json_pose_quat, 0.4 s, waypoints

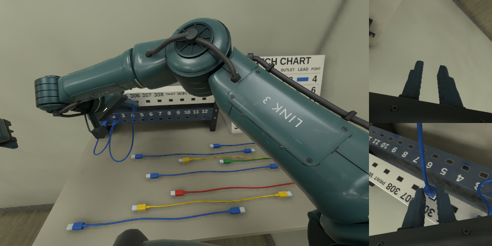R 565 13 172, 53 -62 -58, 15 74 -65, 17. L 473 312 174, 61 20 -77, -29 96 1, 23. Base. Head -17 39. Camera 111 -25 445, 74 -23 -63, -30 -95 0
{"right": {"position": [0.565, 0.013, 0.172], "rotation": [0.288, -0.030, 0.888, -0.358], "gripper": 0.017}, "left": {"position": [0.473, 0.312, 0.174], "rotation": [0.336, -0.138, 0.930, 0.055], "gripper": 0.023}, "base": [0.000, 0.000, 0.000], "head": [-0.301, 0.681]}

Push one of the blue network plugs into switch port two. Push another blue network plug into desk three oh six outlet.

{"right": {"position": [0.573, 0.010, 0.172], "gripper": 0.007}, "left": {"position": [0.472, 0.312, 0.174]}}
